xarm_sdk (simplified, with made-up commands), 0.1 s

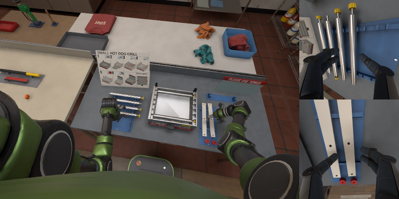R 502 -396 60, 0 0 -100, 5 -100 0, 53, tips 0 -36 145, 12 35 147, -12 35 147. L 438 274 90, 48 -10 -87, -86 13 -49, 48, tips 0 33 146, 12 -32 147, -12 -31 146. Base. Camera 97 10 1016, 46 8 -88, 17 -99 0
right.set_servo_cartesian([502.1, -396.2, 59.5, 179.9, 0.0, 2.8])
right.set_gripper_position(361)
right.move_thumb(0.0, -35.6, 145.2)
right.move_index(11.5, 34.9, 146.6)
right.move_middle(-11.5, 35.0, 146.5)
left.set_servo_cartesian([437.5, 274.4, 89.6, -150.8, -1.5, -99.7])
left.set_gripper_position(321)
left.move_thumb(0.0, 33.0, 145.7)
left.move_index(11.5, -32.0, 146.5)
left.move_middle(-11.5, -31.5, 146.4)
base.move(0.0, 0.0, 0.0)

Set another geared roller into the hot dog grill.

right.set_servo_cartesian([502.1, -396.2, 59.3, 179.9, 0.1, 2.8])
right.move_thumb(0.0, -35.8, 145.2)
right.move_index(11.5, 35.0, 146.5)
right.move_middle(-11.5, 35.1, 146.4)
left.set_servo_cartesian([435.4, 300.8, 63.9, -153.1, 0.0, -90.3])
left.move_thumb(0.0, 33.0, 145.8)
left.move_index(11.5, -32.1, 146.4)
left.move_middle(-11.5, -31.4, 146.3)
